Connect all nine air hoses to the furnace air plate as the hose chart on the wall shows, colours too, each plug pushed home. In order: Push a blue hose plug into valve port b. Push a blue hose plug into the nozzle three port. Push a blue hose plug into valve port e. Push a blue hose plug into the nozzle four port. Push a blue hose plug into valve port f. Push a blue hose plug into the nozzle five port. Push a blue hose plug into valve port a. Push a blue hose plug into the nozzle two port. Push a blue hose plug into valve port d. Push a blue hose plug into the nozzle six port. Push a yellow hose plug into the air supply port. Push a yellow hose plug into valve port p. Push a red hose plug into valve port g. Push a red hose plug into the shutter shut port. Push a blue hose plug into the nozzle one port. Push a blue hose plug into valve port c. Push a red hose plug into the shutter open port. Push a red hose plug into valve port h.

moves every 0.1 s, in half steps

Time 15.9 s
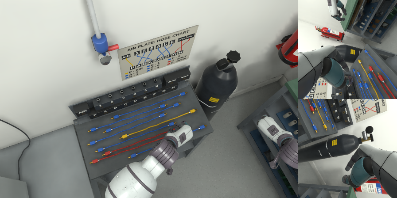C567 R644774335545581538440495580006t522539653i524577655m508554593e739744246 L536774331480581555409505460007t522461653i523423655m509445593e446742210

hold
B500501501
B500505507
R500500500 B499511517
B498518528
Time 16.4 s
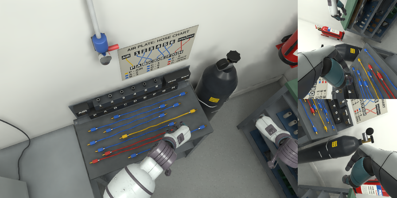C567 R640774336544581539439495579006t522539653i524577655m508554593e736744248 L532774329479581555410505458007t522461653i523423655m509445593e444742206

B497525537
B496530544
B495533549
B495535552
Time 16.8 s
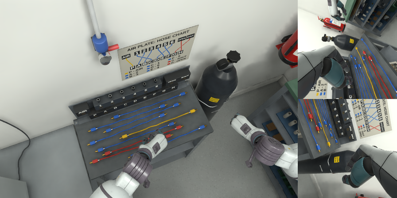C567 R610774338539581544429495571006t522539653i524577655m508554593e716744262 L503774317472581552415505447007t522461653i523423655m509445593e432742185

B496534551
B496532548
B496529543
B497524536
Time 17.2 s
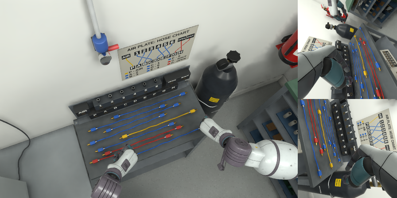C567 R575774335532581549420495560006t522539653i524577655m508554593e692744276 L472774300466581548424505436007t522461653i523423655m509445593e421742158

B498518527
B499511517
hold
hold
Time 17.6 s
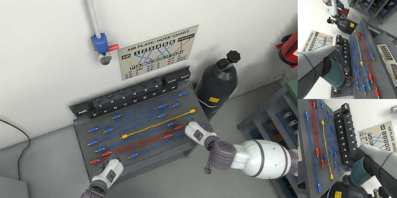C567 R561774333530581551417495555006t522539653i524577655m508554593e681744280 L461774291463581546427506431007t522461653i523423655m509445593e418742148

hold
hold
hold
hold
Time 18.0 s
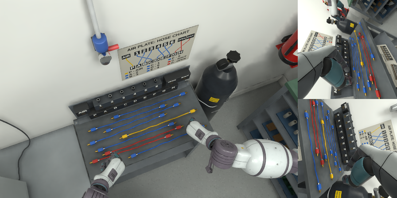C567 R563774333529581551417495556006t522539653i524577655m508554593e682744280 L462774292463581545427505431007t522461653i523423655m509445593e418742148

hold
hold
hold
E496500
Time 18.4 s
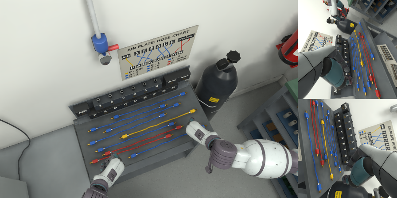C567 R563774333529581551417495555006t522539653i524577655m508554593e682744280 L462774292463581545427505431007t522461653i523423655m509445593e418742148

E477500
E446500
E412501
E387501
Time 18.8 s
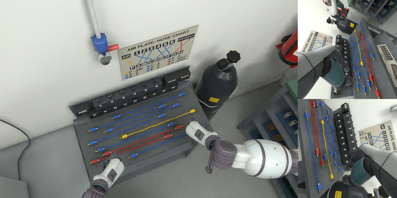C567 R562774333529581551417495555006t522539653i524577655m508554593e682744280 L462774292463581546427505431007t522461653i523423655m509445593e418742148

E378501
E387500
E414500
hold
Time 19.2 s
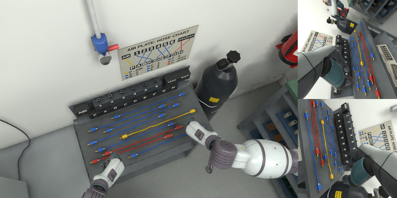C567 R562774333529581551417495555006t522539653i524577655m508554593e682744280 L462774292463581545427505431007t522461653i523423655m509445593e418742148

hold
hold
hold
hold
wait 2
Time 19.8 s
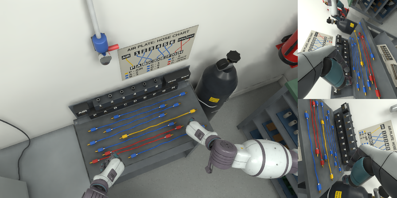C567 R562774333529581551417495555006t522539653i524577655m508554593e682744280 L462774292463581545427505431007t522461653i523423655m509445593e418742148

R500506511503500499500t500498500i499503500 L502506512501498503500t500503500i500496500
R497514523503498497500t500494500i499506500 L505514526503494503500t500507500i499493500
R496528542506498496500 L509526547504490506500t500507500i499493500
R496536559511498494500 L510534566507486509500
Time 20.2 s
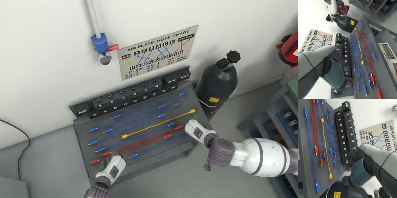C567 R562777338530579553416495555013t522534653i523582655m508554593e681744280 L462777297459579545430505429015t522467653i523417655m509445593e422749153

R494548575514496493500t500499500 L513546585510482513500
R492552585516494491500 L517554597511478515500
R492554589516494491500e479510509 L519556603511478515500
R494554590516496493500e476508512 L517556602511478515500
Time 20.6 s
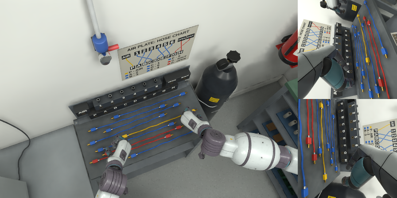C567 R561787355534571562415495552015t521533653i523583655m509554593e676747281 L465787316446572543440504420018t522469653i523416655m509445593e439768169

R494554590514496493500 L517554602511480515500
R492556589513494494500 L517556602509482514500
R492558589513494494500 L516556601510484513500
R491558587513496494500 L510558599510486513500
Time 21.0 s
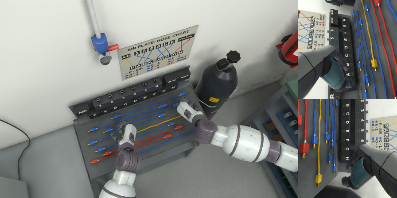C567 R559798374536563569413495549015t521533653i523583655m509554593e669750284 L467798337434564540451504413018t522469653i523415655m509445593e459780187

R487562581510496496500 L503562590509488510500
R483564575508496497500e452518513 L496564580507490509500
R482560562e452516513 L491562565504494506500
R483550549504498500500e458516509 L488554551503498503500
